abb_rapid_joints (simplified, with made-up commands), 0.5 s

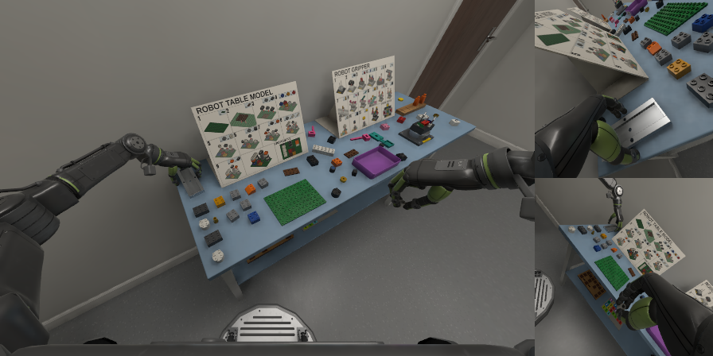R joints 56 98 -50 128 111 -57 -22, 339 -307 1042, 1 0 -100, 64 77 1, 3, tips 14 38 124, 23 56 124, 6 57 124, -10 43 56, -22 41 51. L joints 66 47 -75 59 108 -54 -57, 586 309 846, 0 1 -100, -57 82 0, 69, tips 15 -5 125, 24 -89 126, 6 -89 125, -10 -40 66, -22 -39 60. Torso joints 435. Base. Head 0 49. Camera 100 0 1401, 66 0 -75, 0 -100 0
T_ROB_R: MoveAbsJ [56.2,98.3,-49.5,128.4,110.7,-57.0,-21.7], v10, fine, tool0;
T_ROB_R: g_MoveTo 3.2;
T_ROB_R: Set_thumb [14.0,38.5,123.8];
T_ROB_R: Set_index [22.9,56.3,124.5];
T_ROB_R: Set_middle [5.8,57.1,124.3];
T_ROB_R: Set_ring [-10.0,43.0,55.6];
T_ROB_R: Set_little [-21.7,41.3,50.8];
T_ROB_L: MoveAbsJ [65.5,47.2,-74.9,59.3,107.9,-54.5,-56.8], v10, fine, tool0;
T_ROB_L: g_MoveTo 69.4;
T_ROB_L: Set_thumb [15.1,-4.8,124.7];
T_ROB_L: Set_index [23.8,-89.2,125.7];
T_ROB_L: Set_middle [6.0,-89.1,125.3];
T_ROB_L: Set_ring [-9.8,-39.9,66.3];
T_ROB_L: Set_little [-21.5,-38.8,59.8];
Set_torso [434.8];
Set_base [0.0,0.0,0.0];
Set_head [0.0,48.7];

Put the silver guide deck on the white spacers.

T_ROB_R: MoveAbsJ [56.2,98.6,-49.6,128.5,110.8,-56.9,-21.9], v10, fine, tool0;
T_ROB_R: g_MoveTo 0.0;
T_ROB_R: Set_thumb [15.7,49.0,120.6];
T_ROB_R: Set_index [21.6,49.8,122.9];
T_ROB_R: Set_middle [5.6,52.7,122.2];
T_ROB_R: Set_ring [-10.1,43.3,55.4];
T_ROB_R: Set_little [-21.3,41.3,50.8];
T_ROB_L: MoveAbsJ [64.7,46.2,-74.5,57.9,108.2,-54.4,-58.7], v20, fine, tool0;
T_ROB_L: g_MoveTo 68.2;
T_ROB_L: Set_thumb [15.2,-7.1,124.7];
T_ROB_L: Set_index [23.8,-87.3,125.7];
T_ROB_L: Set_middle [6.0,-86.2,125.3];
T_ROB_L: Set_ring [-9.8,-39.9,65.5];
T_ROB_L: Set_little [-21.4,-38.8,60.0];
Set_head [-0.1,48.7];
